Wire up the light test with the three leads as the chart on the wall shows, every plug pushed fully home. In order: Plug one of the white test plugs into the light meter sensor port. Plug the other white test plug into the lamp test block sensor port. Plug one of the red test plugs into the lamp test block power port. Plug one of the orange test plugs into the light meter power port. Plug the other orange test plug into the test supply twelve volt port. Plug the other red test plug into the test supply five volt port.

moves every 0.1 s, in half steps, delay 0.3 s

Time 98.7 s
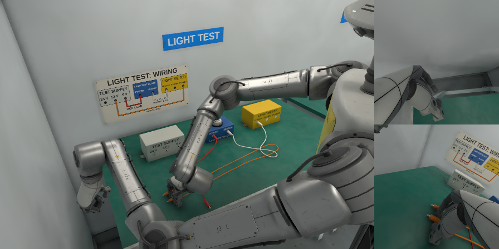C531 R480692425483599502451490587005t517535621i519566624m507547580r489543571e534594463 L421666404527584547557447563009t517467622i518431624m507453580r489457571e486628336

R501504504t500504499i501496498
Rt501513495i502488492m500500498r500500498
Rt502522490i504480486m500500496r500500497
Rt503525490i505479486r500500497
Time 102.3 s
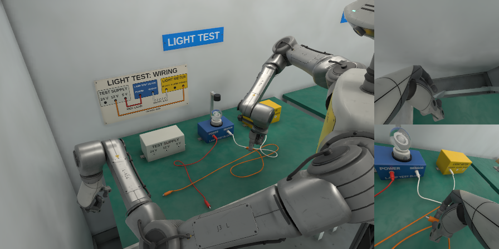C531 R572677486477595482544527585000t518538621i519560624m507549567r489547559e614575527 L421666404527584547557447563009t517467622i518431624m507453580r489457571e486628336

R598496561490532509500
R596494562492530508500t501511496i502489494m500500501
R596494562494528508500t502514495i503487493
R597498564494528508500t501510496i502490495
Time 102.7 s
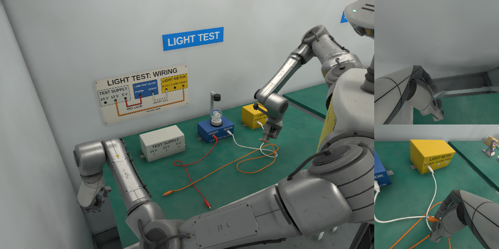C531 R592677499468593480562536570000t518538622i519560624m507549567r489547560e644564525 L421666404527584546557447563009t517467622i518431624m507453580r489457571e486628336

R595502566494528508500t501510496
R592506569494526508500t501512495i501488493
R587510572494524508500t502515495i503485492
R577518576496522507500t502517493i503483490
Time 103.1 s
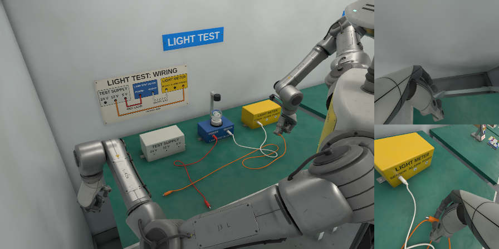C531 R611676513459589483572544553000t518538622i521560624m507549568r489547560e665553515 L421666404527584547557447563009t517467622i518431624m507453580r489457571e486628336

R566524579497520507500t502519492i504481489
R546524575497518507500t503521491i505479487
R528520567499512504500t503522490i504479486
R514514550500506502500t503522490
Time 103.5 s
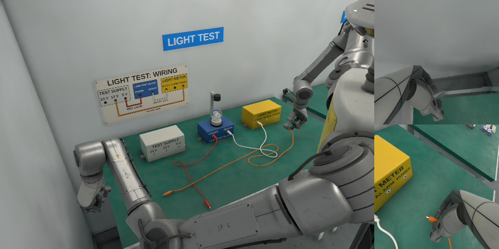C531 R629679528451586487578550538000t518538621i519560623m507549568r489547560e673548510 L421666404527584547557447563009t517467622i518431624m507453580r489457571e486628336

R505508532t503522490
R499502515t503522490
Rt502517493i503483490m500500499
Rt501512496i502488494r500500499
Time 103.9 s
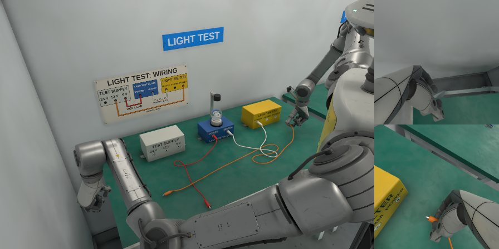C531 R636683543448585490580553530000t518539621i519560623m507549568r489547560e671551512 L421666404527584546557447563009t517467622i518431624m507453580r489457571e486628336

Rt501509497i501491495
Rt501509497
Rr500500501
R499498494
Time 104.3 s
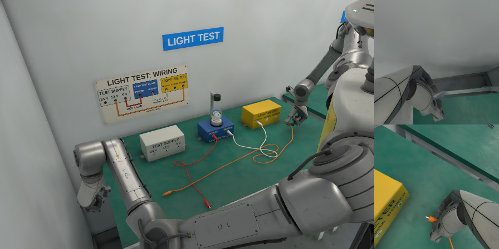C531 R636684545447585490580553530000t518538621i520560624m507549567r489547560e670552512 L421666404527584546557447563009t517467622i518431624m507453580r489457571e486628336

R498498492
R499498494
hold
hold
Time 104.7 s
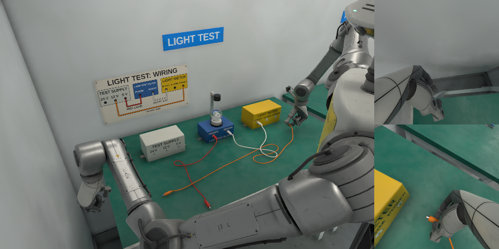C531 R635684545447585490580553530000t518538621i519560624m507549567r489547560e670552512 L421666404527584546557447563009t517467622i518431624m507453580r489457571e486628336

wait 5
R491496516500502500500
R481496535498504499500
R477498544496504499500
R478498546t501512496i502488494m500500501
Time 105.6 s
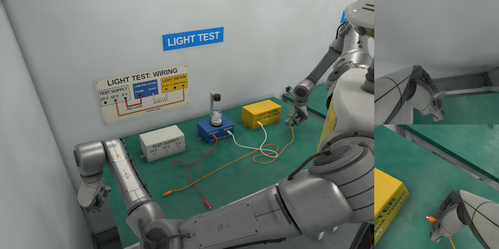C531 R635684544447585490580553530000t518538621i519560624m507549567r489547560e670552512 L421666404527584546557447563009t517467622i518431624m507453580r489457571e486628336

R480496546498502499500t502514495i503485492
R479496542498504499500t502517493i504483490
R484496530t502519492i504481489e476512514
R490498519t503521491i505480487
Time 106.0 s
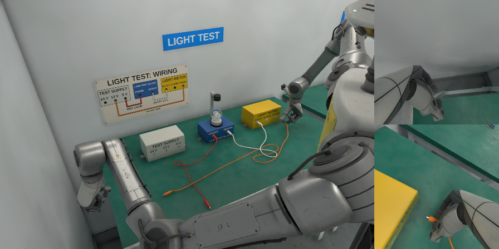C531 R631684553448585490580553527000t518538621i519560624m507549567r489547560e668555515 L421666404527584546557447563009t517467622i518431624m507453580r489457571e486628336

R495496513502500500500t503522490i505479486
R498498511t502519492i504482489
R494496512t502516494i503484491
R493498514t502518493i504483490
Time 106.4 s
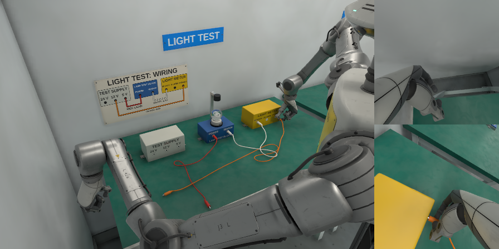C531 R627684560448585489581553525000t518539621i519560623m507549568r489547560e664558517 L421666404527584546557447563009t517467622i518431624m507453580r489457571e486628336

R490498517t503520491i504481488
R490498517t503522490i504479486
R491498516t503522490
R494498510t503522490
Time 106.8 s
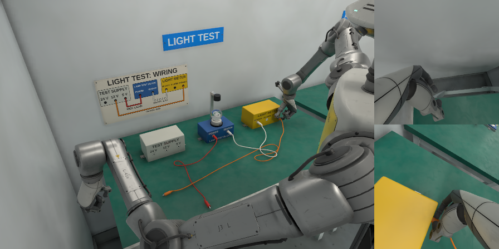C531 R627684562449585489582552525000t518539621i520560623m507549568r489547560e663559518 L421665404527584547557447563009t517467622i518431624m507453580r489457571e486628336

Rt503522490i505480487
Rt503522490
Rt503522490
Rt503522490
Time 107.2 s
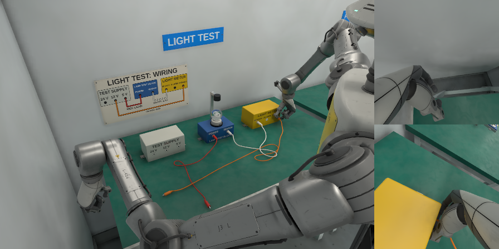C531 R627684563449585489582552525000t518539621i519559623m507549568r489547560e662559518 L421666404527584547557447563009t517467622i518431624m507453580r489457571e486628336

Rt503522490
Rt503522490
Rt502517493i503484491
R497498505t501506498i501494497
R499498502t500499500i499500500
Ri499501500
R500498498
R501496496t500499500i500501500
R503492495t500498500i500502500
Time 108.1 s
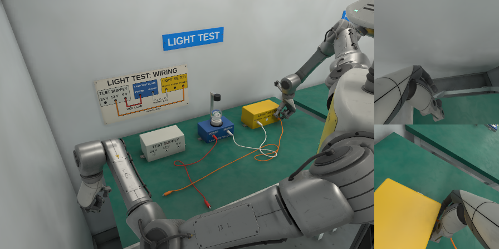C531 R627684564449585490582552525001t518537621i519560623m507549568r489547560e662559518 L421666404527584546557447563009t517467622i518431624m507453580r489457571e486628336

R508486498t499496500i499504499
R512476497t500497500
R506462482t500499500i500504500m500499504r500498504
R491452463500498500500m499499506r500499505
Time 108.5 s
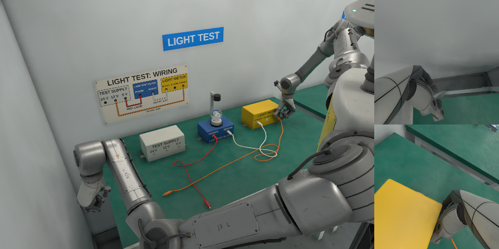C531 R626684564448585490581552525004t517536621i519563624m507549568r489547560e662559518 L421666404527584546557447563009t517467622i518431624m507453580r489457571e486628336

R460458444501490498500t500500501i500502501m499500506r500499506
R430472430501482496500m500500507r500499506
R415484425503478493500m500500506
R411488426503476493500m500499504r501498504
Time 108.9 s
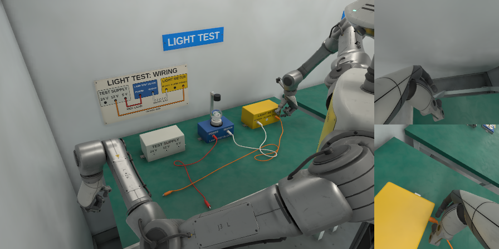C531 R627677561449585490581552525008t517533621i519567623m507548572r489546564e667554515 L421666404527584546557447563009t517467622i518431624m507453580r489457571e486628336

R409490427504474493500m500500502
R411490426504472493500m500500501
R411492424504472493500
R411494426506470492500e435520529
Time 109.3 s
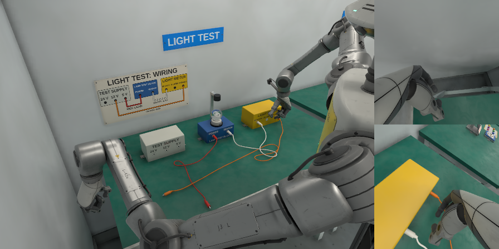C531 R611673546454587485579549538008t517533622i518568624m507547579r489544570e666553515 L421666404527584546557447563009t517467622i518431624m507453580r489457571e486628336

R409494427506468492500e421520531
R409494427507466494500
R411496424509466494500
R412498424509466494500
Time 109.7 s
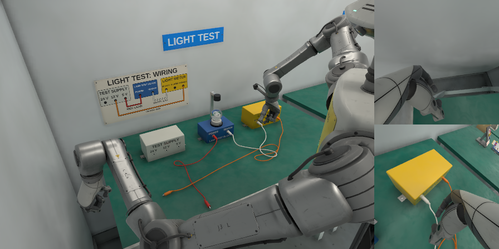C531 R593672531462590480572543555008t517533622i518568624m507547580r490543571e656556520 L421666404527584546557447563009t517467622i518431624m507453580r489457571e486628336

R411498424509466496500
R412498424509464496500
R412498424511464495500e376524504
R411496424512464497500
